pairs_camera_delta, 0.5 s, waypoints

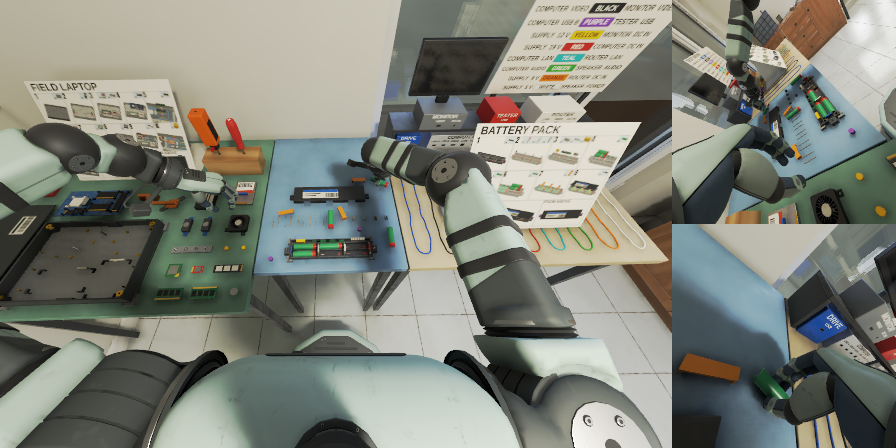R 156 -153 794, 0 52 85, 53 -72 44, 14, tips 13 24 105, 20 51 105, 5 51 105, -8 34 54. L -276 -43 546, 0 53 85, -94 30 -18, 22, tips 13 -22 104, 20 -57 105, 5 -57 105, -8 -34 55. Base. Head 0 58. Camera 607, 0 -53 -85

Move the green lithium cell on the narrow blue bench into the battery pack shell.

R: position x=+0 y=-7 z=-13 rotation rx=+0.1 ry=+0.0 rz=+0.0 grip=-14 thumb thumb_x=+1 thumb_y=+12 thumb_z=-3 index index_x=-1 index_y=-6 index_z=-2 middle middle_x=+0 middle_y=-3 middle_z=-1 ring ring_x=+0 ring_y=+0 ring_z=-3 | L: position x=+0 y=+0 z=+0 grip=+1 thumb thumb_x=+0 thumb_y=+0 thumb_z=+0 middle middle_x=+0 middle_y=+0 middle_z=+0 ring ring_x=+0 ring_y=+0 ring_z=+0 | base forward=+0 left=+0 turn_left=+0.0
